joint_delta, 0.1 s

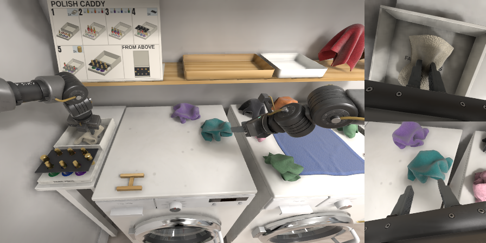R joints 112 56 -121 125 -34 -24 -60, 567 -257 138, 63 35 -70, 48 -88 0, 51. L joints 103 32 -124 76 -65 -5 -46, 665 405 48, 27 27 -92, 4 -96 -27, 15. Torso joints 704. Base. Head -3 41. Camera 134 -4 558, 75 -4 -66, -5 -100 0

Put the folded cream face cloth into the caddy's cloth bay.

R502499500500498502502500 L484502521486493490487494 T499 E500500
